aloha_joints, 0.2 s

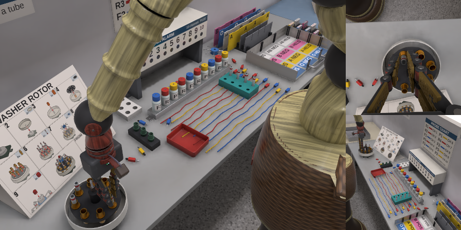R joints -31 30 34 84 0 31 52, 536 301 129, 0 0 -100, 35 94 0, 18. Torso joints 411. Base. Camera 175 729 871, 29 -70 -65, -93 -38 0
[-0.538, 0.530, 0.598, 1.473, -0.005, 0.536, 0.903, 0.14, 0.411, 0.000, 0.000, 0.000]

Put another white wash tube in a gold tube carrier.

[-0.509, 0.450, 0.605, 1.539, -0.005, 0.543, 0.875, 0.18, 0.411, 0.000, 0.000, 0.000]
